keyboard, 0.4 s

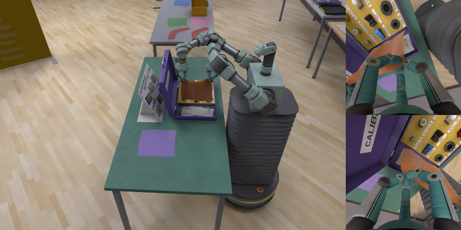R 31 1072 1619, 0 100 0, 100 0 -7, 0, tips 0 0 146, 14 7 139, 0 9 147. L 240 1070 1605, 0 100 0, 100 0 -7, 0, tips 0 0 146, 13 -5 139, -1 -9 147. Base. Camera 1354, -2 66 75, 100 4 0

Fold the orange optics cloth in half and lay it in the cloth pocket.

R> z29 L> z29
